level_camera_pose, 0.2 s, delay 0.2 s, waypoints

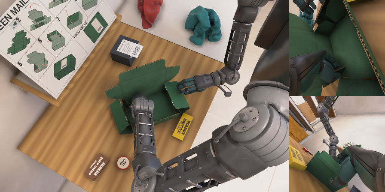R 137 1064 513, -82 56 -13, -51 -81 -27, 58, tips 15 10 124, 21 83 126, 4 84 125, -13 84 121. L -102 1101 461, -63 77 9, -53 -35 -77, 0, tips 14 -38 123, 23 -53 125, 5 -51 125, -10 -43 56. Base. Camera 1138, -4 91 42, 100 4 0
R534766378418556487449419473058t500500500i500500500m500500500r500500500 L474775365437577509447465423000t500500500i500500500m500500500r500500500 B500500500

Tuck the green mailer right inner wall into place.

R525763376420558483448420470058 L475776365437577508447464423000t504470485i496520489m500501500
